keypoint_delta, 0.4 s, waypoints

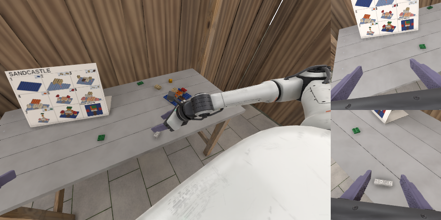R -29 465 364, -56 76 31, 49 0 87, 78. L -501 370 87, -18 64 75, 97 0 23, 128. Base. Camera 560, 0 72 70, 100 0 0

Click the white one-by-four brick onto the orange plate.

R492572502 L500500500 B500500500
